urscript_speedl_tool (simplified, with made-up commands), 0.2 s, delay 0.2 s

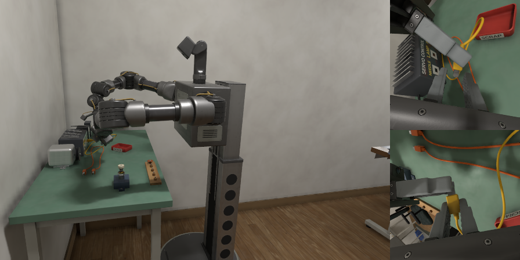R -462 392 1313, 38 80 -46, -44 59 68, 17. L -479 404 1281, -38 55 74, 70 70 -16, 28. Base. Camera 1362, 1 25 97, 100 -5 0

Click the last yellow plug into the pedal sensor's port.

right: speedl(in_tool([-0.005, 0.005, -0.003, 0.00, 0.00, 0.00]), a=5)
right: rq_move(255)
left: speedl(in_tool([-0.039, 0.002, -0.119, 0.00, 0.00, 0.00]), a=5)
left: rq_move(190)
set_base([0.000, 0.000, 0.00])
